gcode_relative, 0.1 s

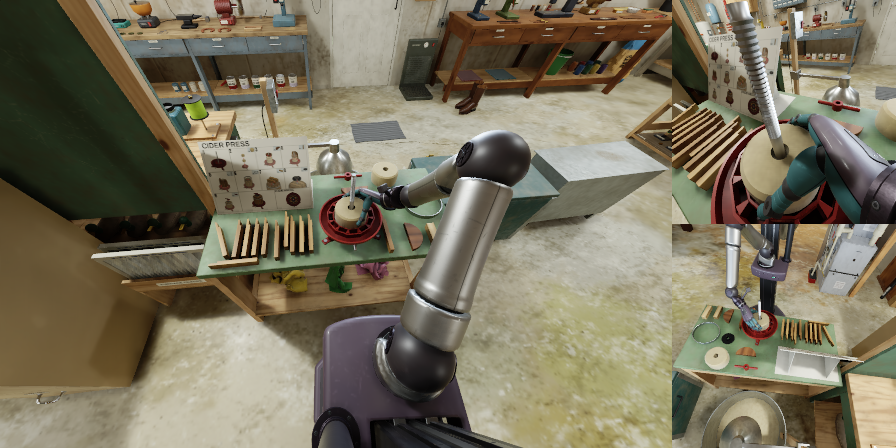R 564 75 112, -21 66 -72, 95 32 2, 96, tips 16 -22 119, 21 113 120, 4 112 123, -13 108 121, -28 104 102. Base. Camera 17 151 773, 59 -2 -81, -3 -100 0

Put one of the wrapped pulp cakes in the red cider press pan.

G91 G1 X0.6 Y-0.8 Z0.1
M100 (thumb) 2.9 -13.3 -0.8
M100 (index) 0.5 12.5 -1.3
M100 (middle) -0.1 10.1 -0.6
M100 (ring) -0.8 8.6 -1.1
